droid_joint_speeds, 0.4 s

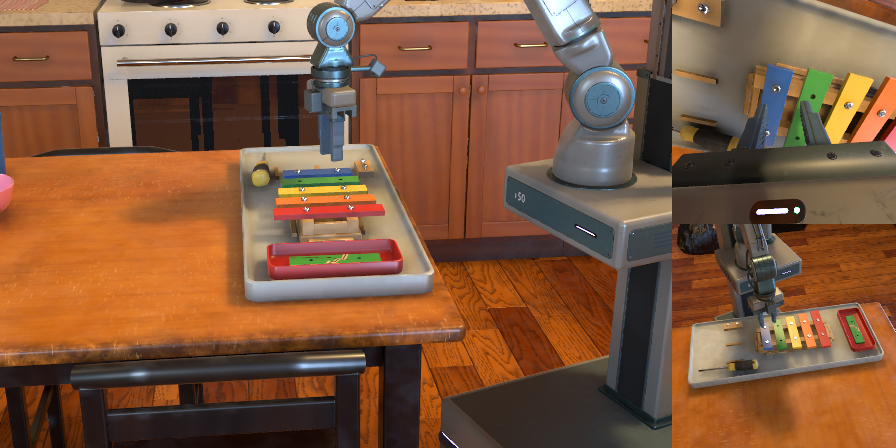R joints 31 26 18 104 -10 51 -8, 533 -140 109, 0 0 -100, 0 100 0, 36. Torso joints 405. Camera 1244 1421 630, -39 -85 -36, -91 42 -1

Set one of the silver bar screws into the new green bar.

[0.74, -0.20, 0.32, 0.39, -0.09, -0.14, -2.06, 0.84, 0.000]
